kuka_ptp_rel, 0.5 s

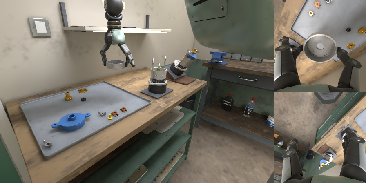R joints 141 36 -123 120 -70 34 79, 449 -183 362, 0 0 -100, 0 100 0, 126, tips 0 -75 145, 23 74 147, 0 74 147, -23 74 147. L joints 113 52 -120 108 -75 10 46, 499 309 204, -1 1 -100, 15 99 0, 84, tips 0 51 145, 23 -88 141, 0 -50 147, -23 -78 145. Torso joints 831. Base. Camera -153 219 343, 92 -2 -40, -2 -100 2

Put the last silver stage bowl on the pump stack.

R: PTP_REL {A1 -0.03, A2 0.04, A3 -0.02, A4 0.08, A5 0.04, A6 -0.09, A7 0.05}
L: PTP_REL {A1 2.21, A2 -20.75, A3 0.27, A4 -12.23, A5 2.80, A6 10.18, A7 4.14}
L: GRIP(69.4)
